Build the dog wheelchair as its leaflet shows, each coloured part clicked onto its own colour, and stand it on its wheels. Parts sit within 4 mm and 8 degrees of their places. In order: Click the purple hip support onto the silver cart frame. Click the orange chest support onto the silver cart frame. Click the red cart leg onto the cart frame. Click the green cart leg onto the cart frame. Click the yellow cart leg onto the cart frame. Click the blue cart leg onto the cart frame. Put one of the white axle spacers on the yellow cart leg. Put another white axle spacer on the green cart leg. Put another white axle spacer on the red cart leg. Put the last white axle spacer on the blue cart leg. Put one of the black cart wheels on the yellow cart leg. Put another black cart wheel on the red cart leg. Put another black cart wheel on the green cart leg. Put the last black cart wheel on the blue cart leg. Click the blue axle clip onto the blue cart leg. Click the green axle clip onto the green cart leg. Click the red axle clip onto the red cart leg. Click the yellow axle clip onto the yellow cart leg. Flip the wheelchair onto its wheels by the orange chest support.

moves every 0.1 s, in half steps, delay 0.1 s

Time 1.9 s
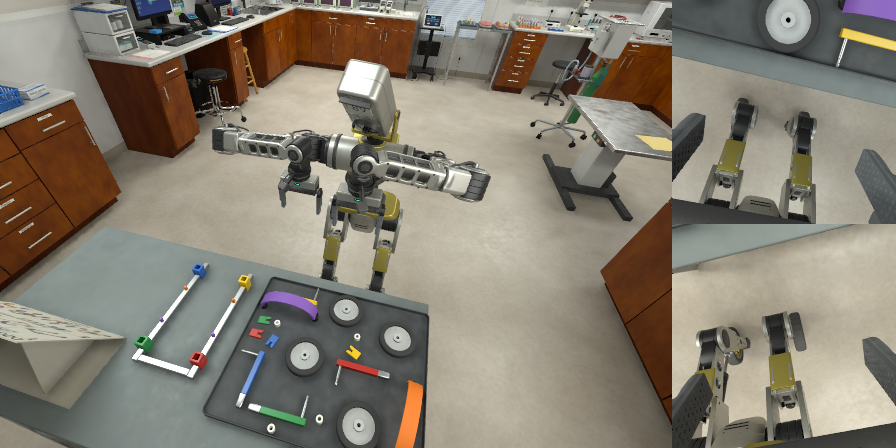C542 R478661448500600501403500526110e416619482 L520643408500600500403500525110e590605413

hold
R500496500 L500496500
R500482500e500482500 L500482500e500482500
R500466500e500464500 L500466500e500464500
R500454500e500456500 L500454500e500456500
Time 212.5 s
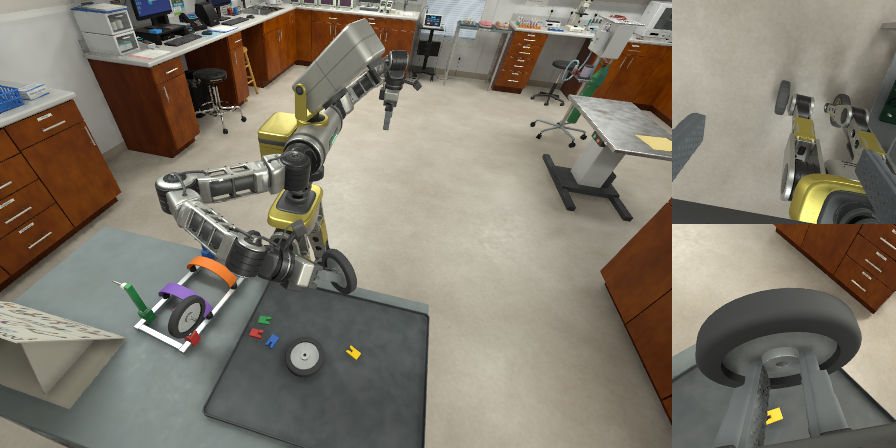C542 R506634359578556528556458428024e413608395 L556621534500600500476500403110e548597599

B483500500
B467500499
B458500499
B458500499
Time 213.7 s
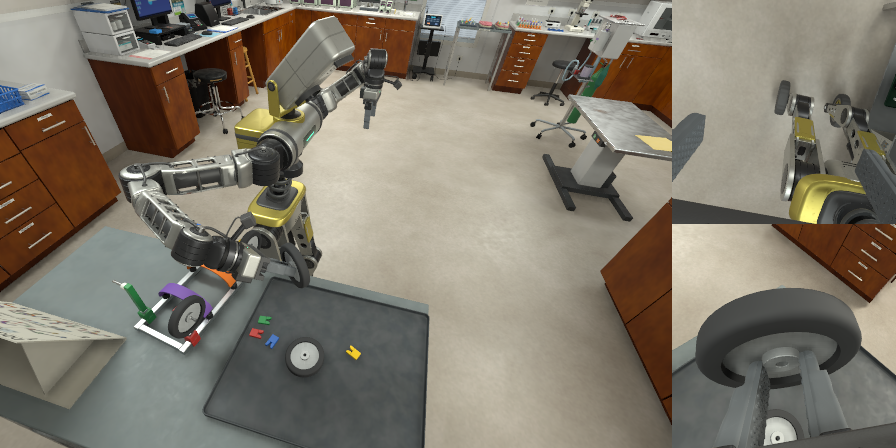C542 R474635361580556520549457424024e385608407 L540621532500600500468500405110e538597597

R500500500 B499500447
B500500440
B500500434
R500500500 B500500429
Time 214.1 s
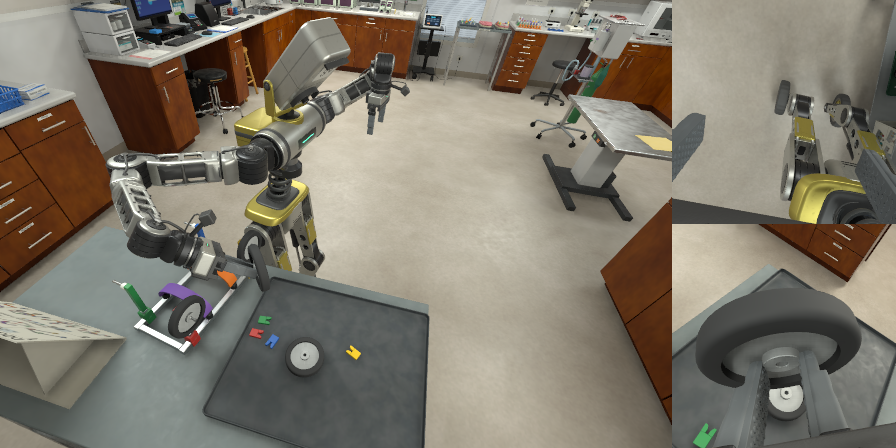C542 R453635360583556508536457417024e369608421 L544621519500600500454500411110e554597581

B500500426
L500500500 B500500423
L501500498 B500500420
R500500500500502500500 B500500419
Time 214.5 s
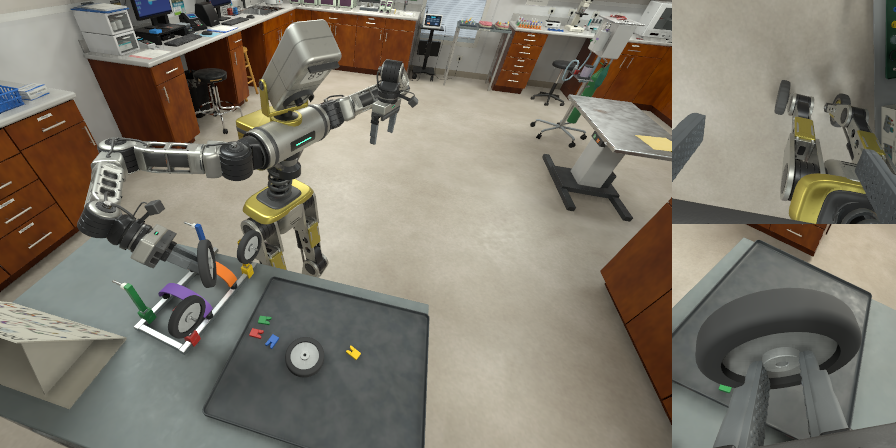C542 R422635365582556489517457411024e354608444 L547621498500600500435500424110e571597556

B500500419
B500500419
B500500421
B500500425
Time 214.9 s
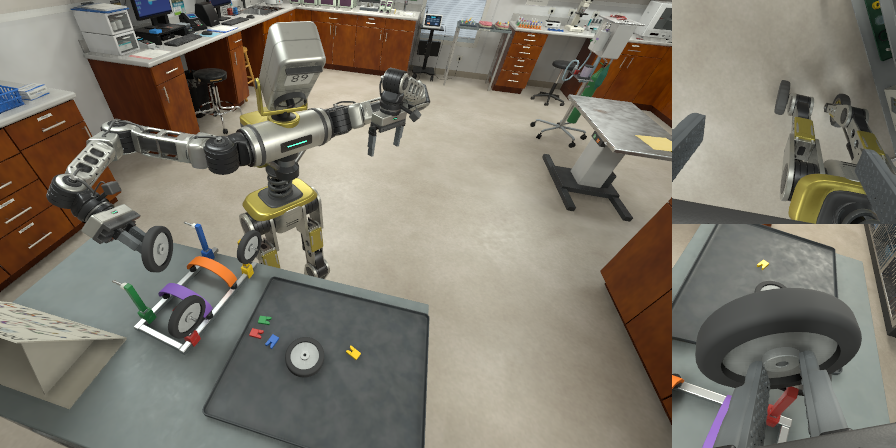C542 R391635378576556468493457410024e345608471 L544621476500600500418500443110e582597526

B500500429
B500500433
B500500438
B500500445
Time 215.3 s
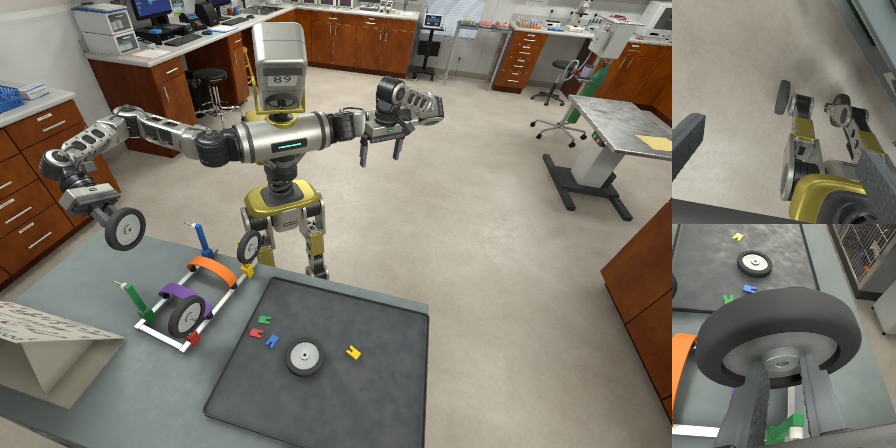C542 R367635394568556452474457413024e342608494 L538621458500600500408500461110e585597499

B500500452
R503498499500498500500 B500500460
L501500503 B500500468
B500500477
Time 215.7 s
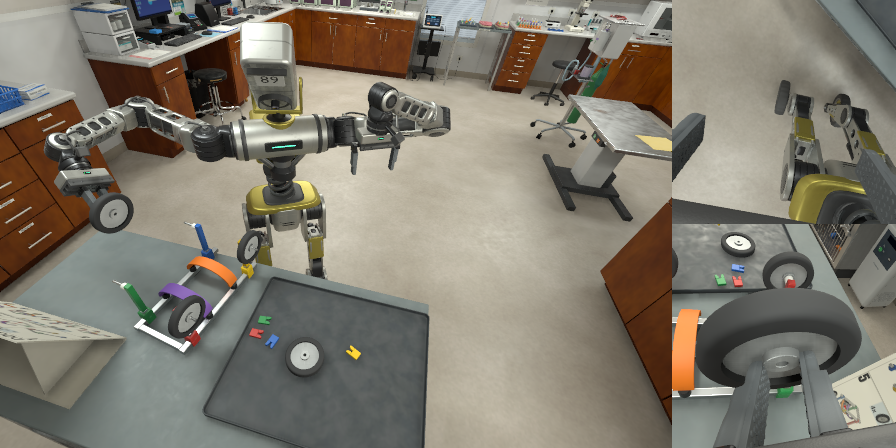C542 R354634408561556444463457417024e342608509 L532621447500600500403500475110e585597483

B500500486
R501500498 B500500494
hold
hold
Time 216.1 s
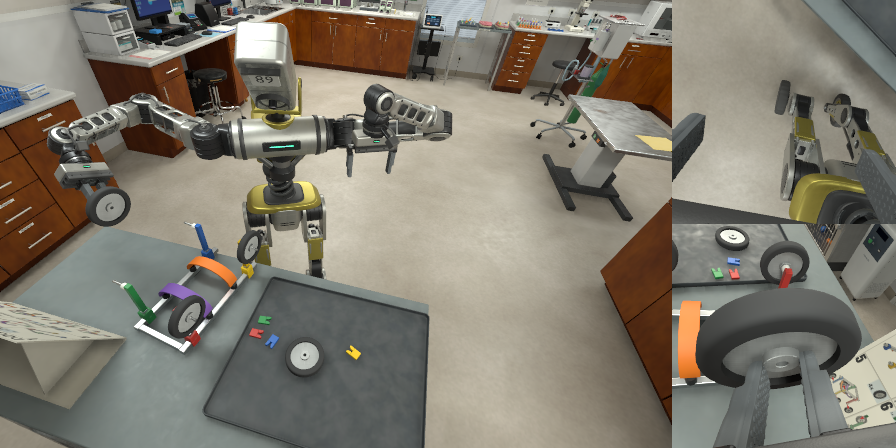C542 R351634412559556442460457419024e342608512 L530621444500600500402500478110e584597480

hold
hold
R500514500
R498530499
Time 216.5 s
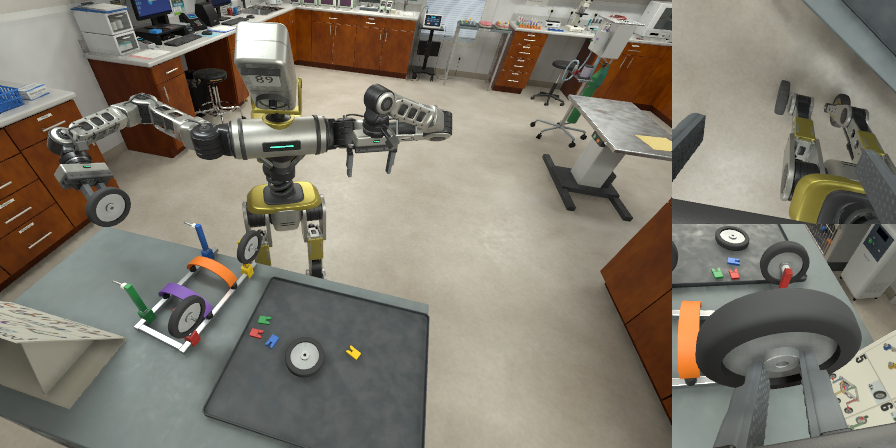C542 R351636411559556442460457419024e342608511 L530621444500600500402500478110e584597480

R498558496500498500500
R499582494
R500602493500498500500e490534486
R503612492500496500500e488538482
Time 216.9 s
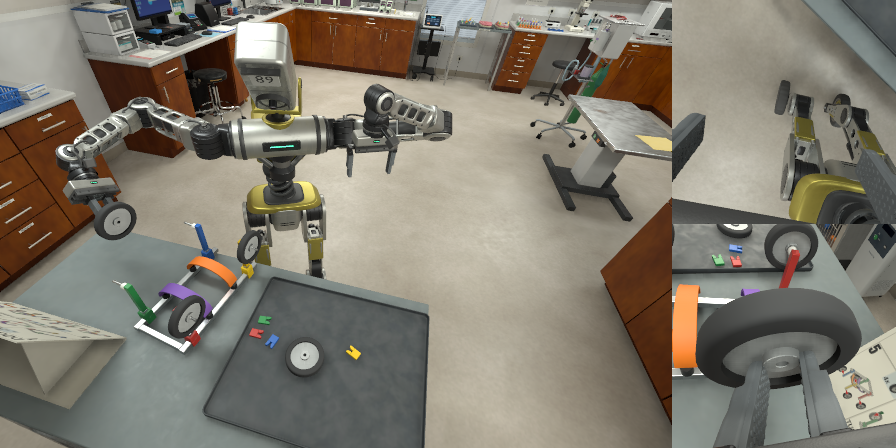C542 R351652410560556443461458418024e341613510 L530621444500600500402500478110e584597480

R505606492e488534478 Le499504497
R510592492e489528476
R512564493e494522484
R510538495
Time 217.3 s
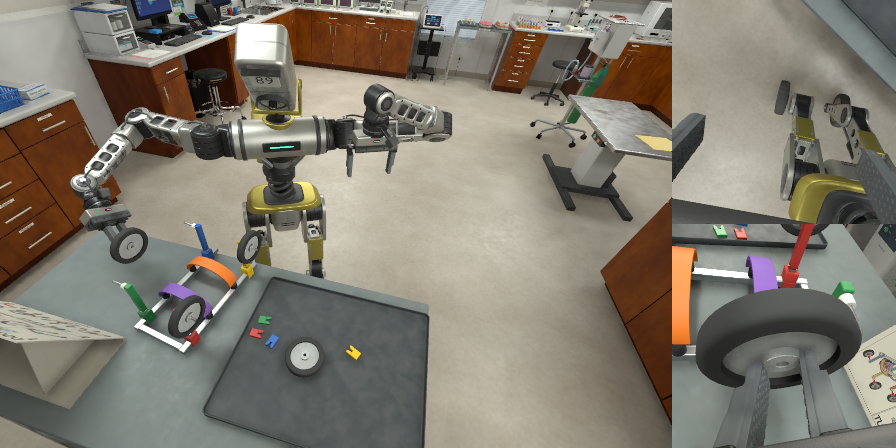C542 R353672408561556443462458418024e339619505 L530621444500600500402500478110e584598480

R507516497
R501506498500498500500
R500500500
hold
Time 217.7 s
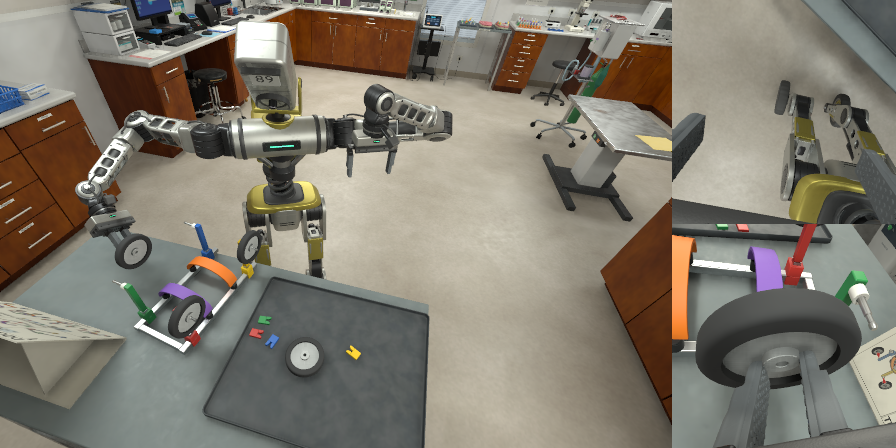C542 R353675408561556444463458417024e338620504 L530621444500600500402500478110e585597480

hold
hold
R500498500
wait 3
R498500482
R491502463
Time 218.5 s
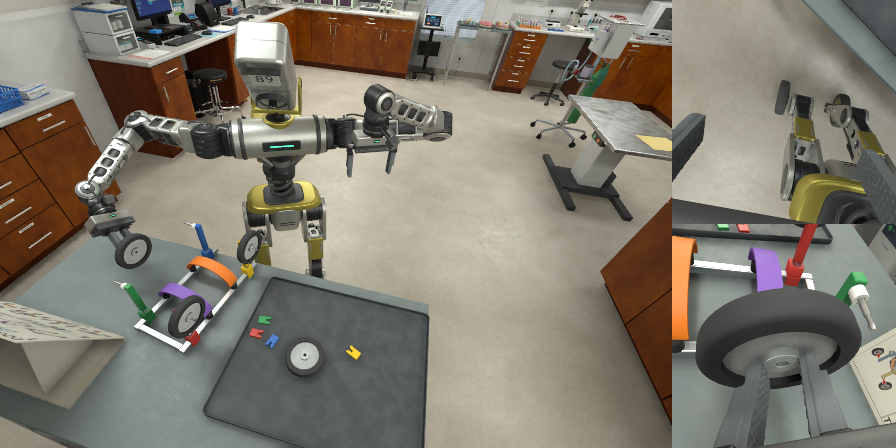C542 R353674408561556444463458417024e338620503 L530621444500600500402500478110e585597480

R484506444
R477508435
R478506434
R480506439
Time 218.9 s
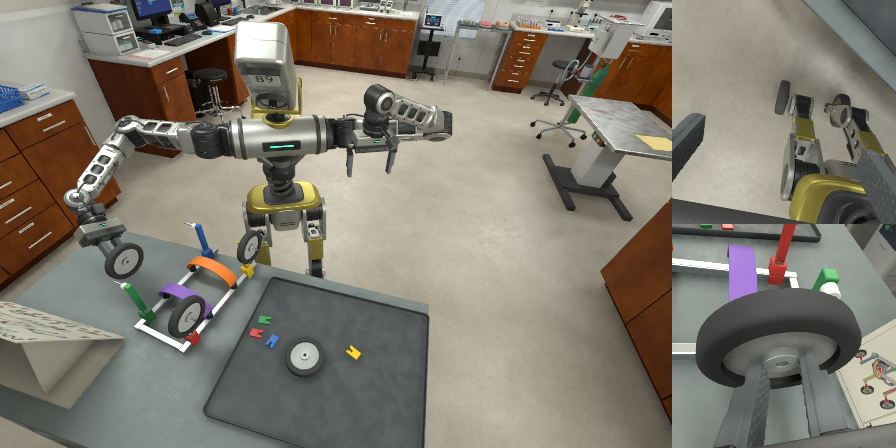C542 R349676395562556444463458417024e333621490 L530621444500600500402500478110e585597480

R485506453e491508451
R491502463e496510466
R496502476e496500476
R500502486e498500484
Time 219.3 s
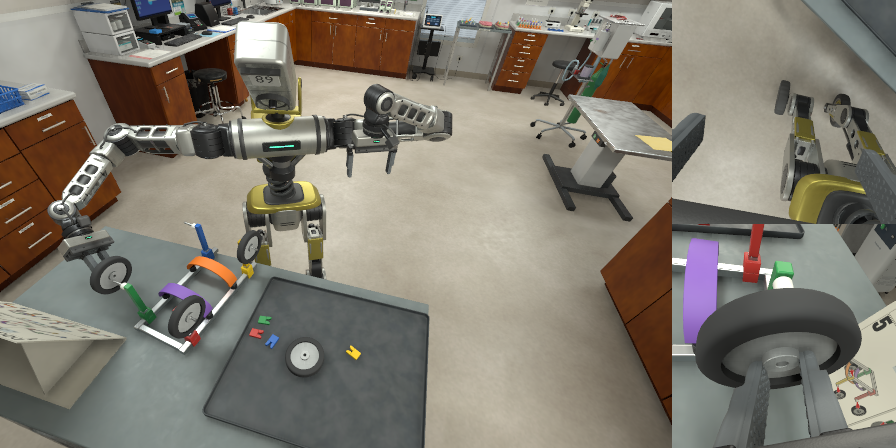C542 R347676385561556444463457417024e332622481 L530621444500600500402500478110e584598480

R503500492
R508498495
R512500496
R510500495
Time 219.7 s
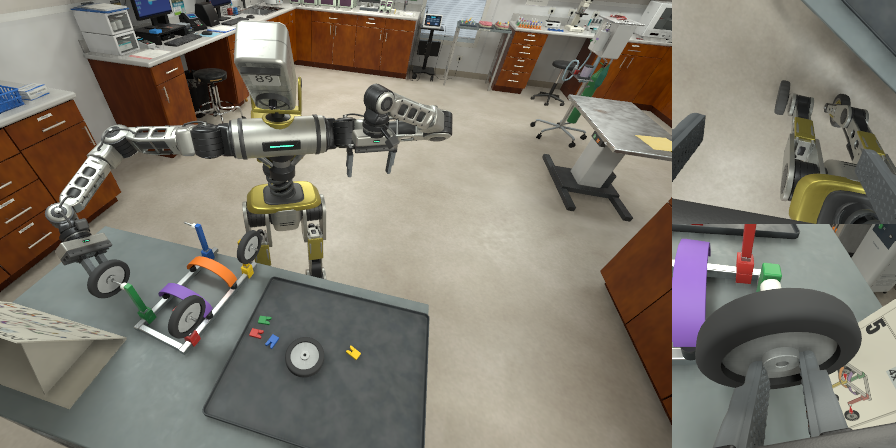C542 R348677383561556444463458417024e332622480 L530621444500600500402500478110e585597480

R509500497
R509500497
R512500496
R513500494
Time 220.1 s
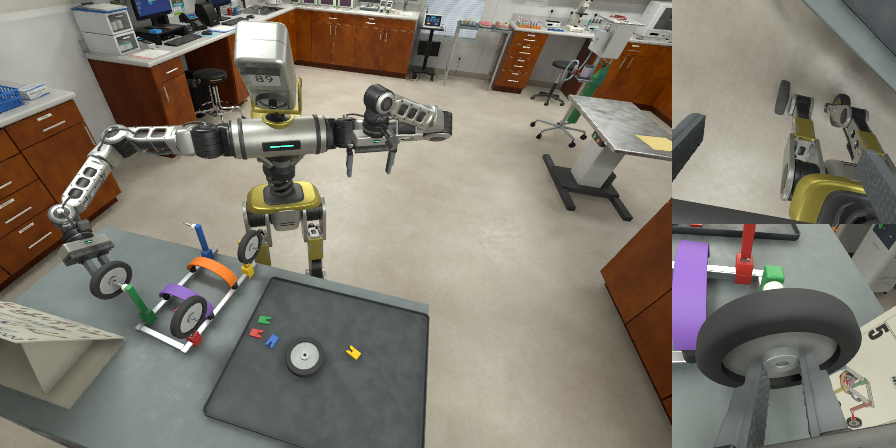C542 R349677382561556444463457417024e332622480 L530621444500600500402500478110e585597480

R516500494
R516500494
hold
hold
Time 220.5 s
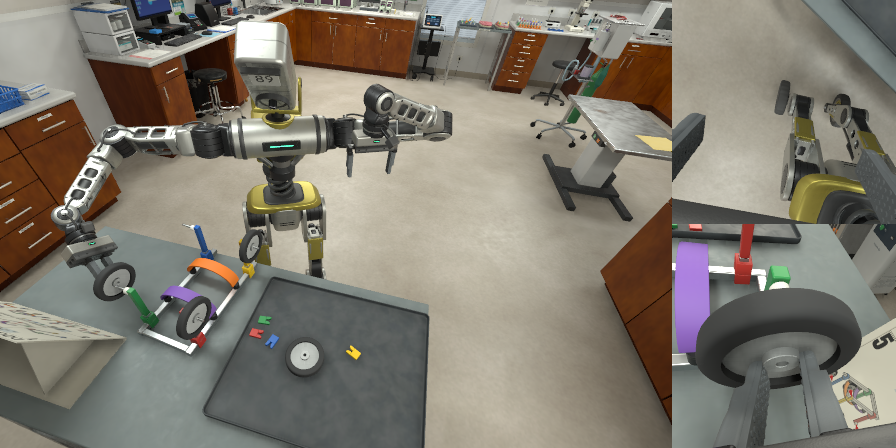C542 R353677381561556444463458417024e331622479 L530621444500600500402500478110e585597480

hold
hold
hold
hold
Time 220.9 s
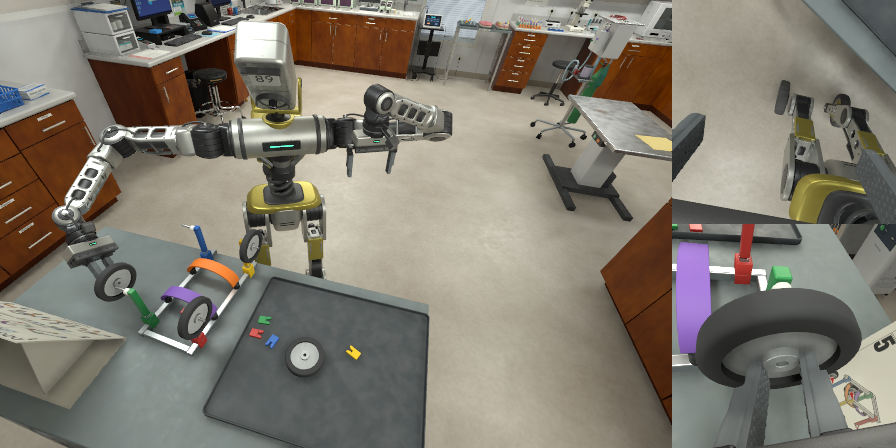C542 R353677381561556444463458417024e331622479 L530621444500600500402500478110e585597480

hold
R490500505
R482498512
R489496528500498500500
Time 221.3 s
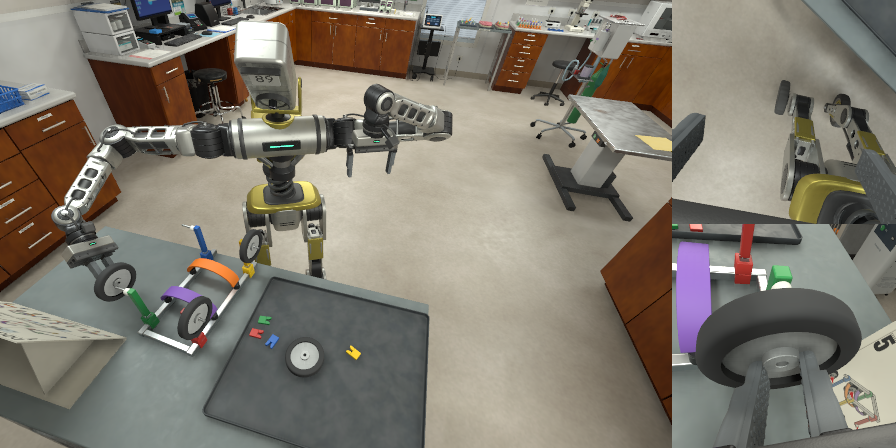C542 R351677382561556444463457417024e332622480 L530621444500600500402500478110e585597480

R502494542500496500500
R512494548501494498500
R515492550501494498500
R515494550500494500500e510500547
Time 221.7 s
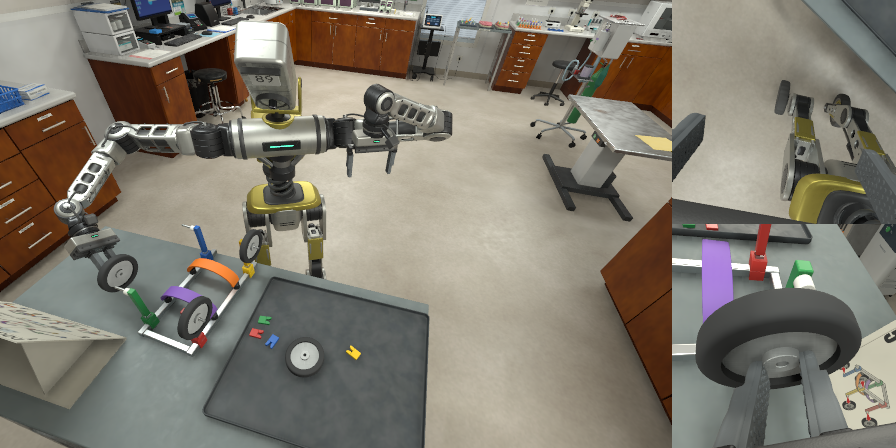C542 R352676391563556446466458416024e333621488 L530621444500600500402500478110e585597480

R515494547e513506546
R513494539500496500500e511502535
R509494530
R506498516501498498500
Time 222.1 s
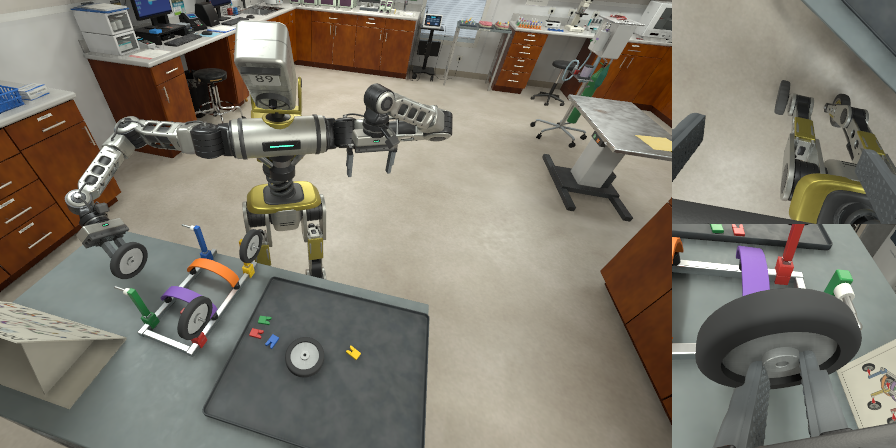C542 R355675400564556448468458415024e335621496 L530621444500600500402500478110e584598480

hold
hold
R500500500
hold
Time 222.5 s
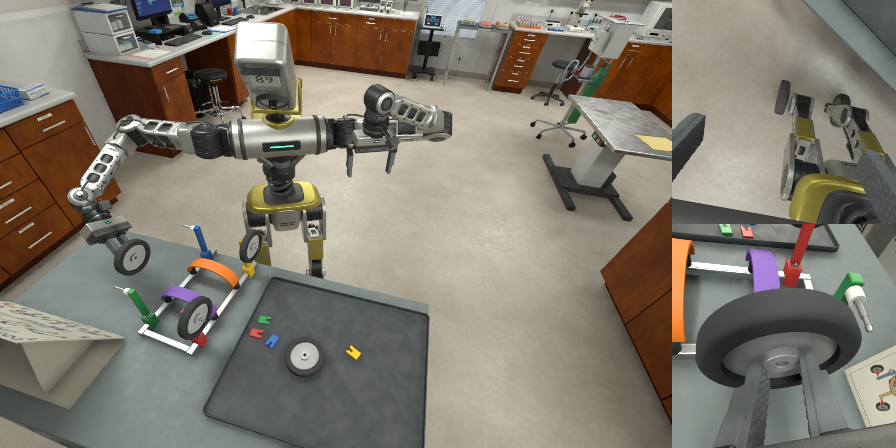C542 R355674402565556449469458415024e335621497 L530621444500600500402500478110e584598480

hold
R496502483
R492502464
R487504446499498502500
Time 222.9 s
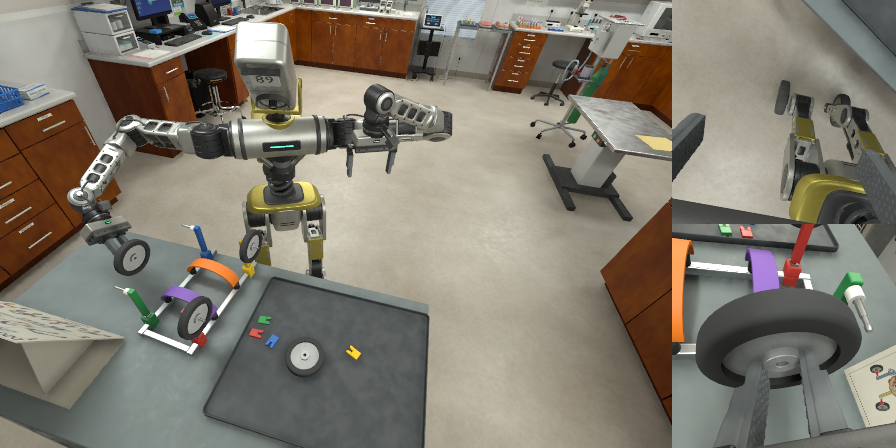C542 R355675398565556449469458415024e334621493 L530621444500600500402500478110e584598480

R482506436
R482506436
R485506443
R490506453
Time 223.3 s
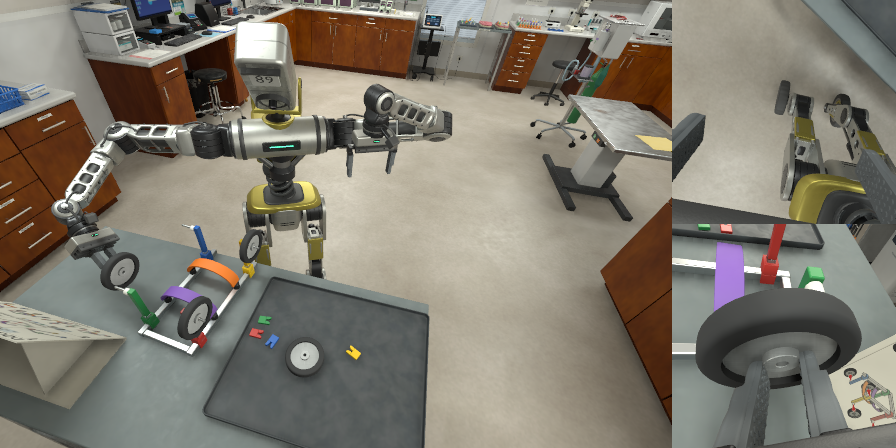C542 R351676386565556449470458415024e331621479 L530621444500600500402500478110e584598480

R492504464e498504466
R496502476
R500500486
R505500492
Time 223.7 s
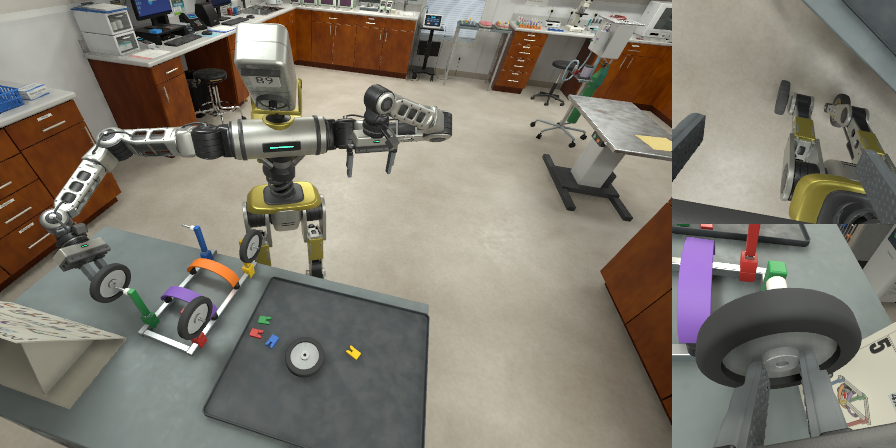C542 R350677379565556449470458415024e331621473 L530621444500600500402500478110e584598480

R509500497
R511500498
R509500497
R509500497
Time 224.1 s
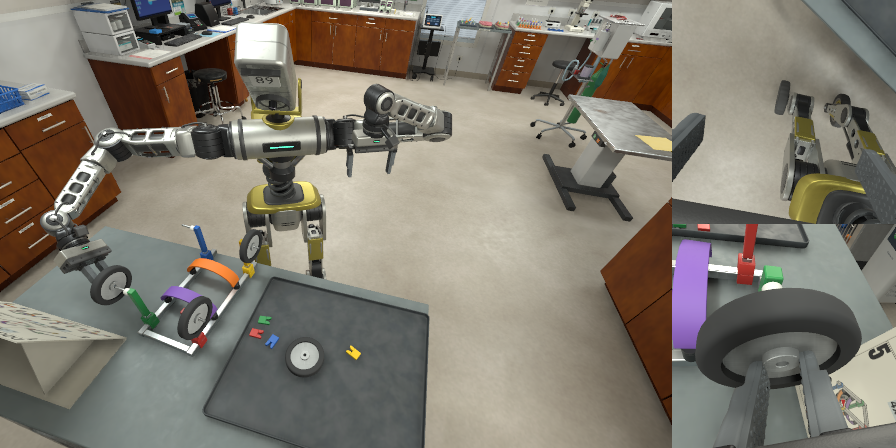C542 R352677378565556449469457415024e331621472 L530621444500600500402500478110e584598480

R511500498
R512500496
R512500496
R515500495
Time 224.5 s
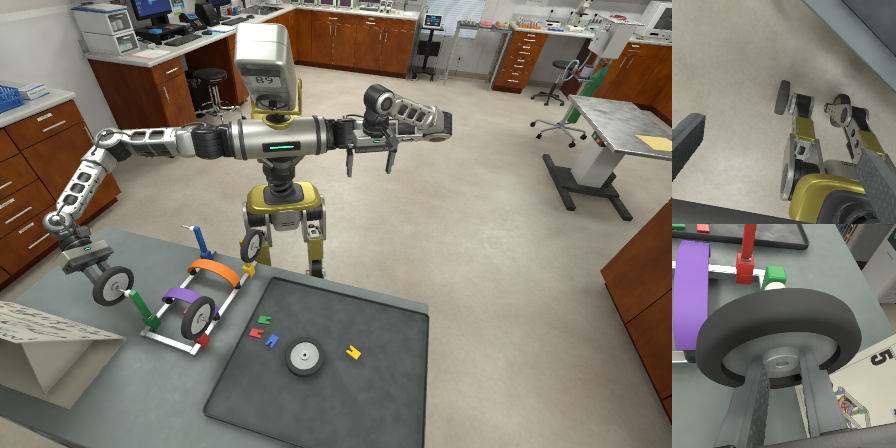C542 R354677377565556449469457415024e331621472 L530621444500600500402500478110e584598480

R518500495498500499500
hold
hold
R500500500
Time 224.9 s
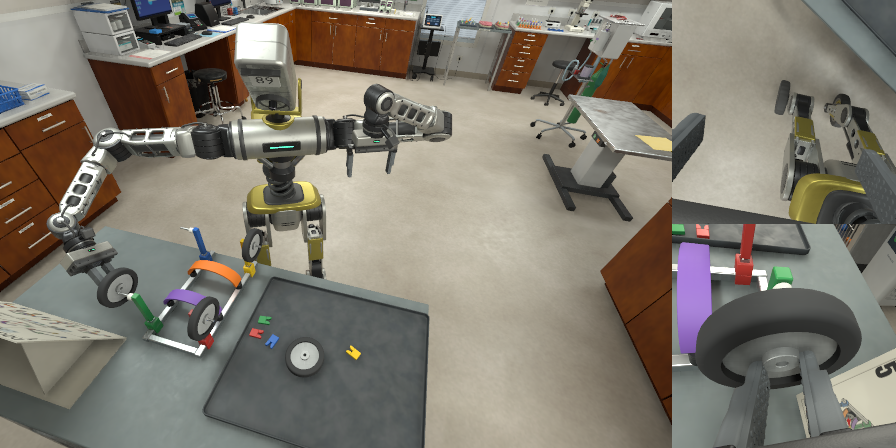C542 R357677376565556448469457415024e331621472 L530621444500600500402500478110e584598480

hold
hold
hold
R488500504
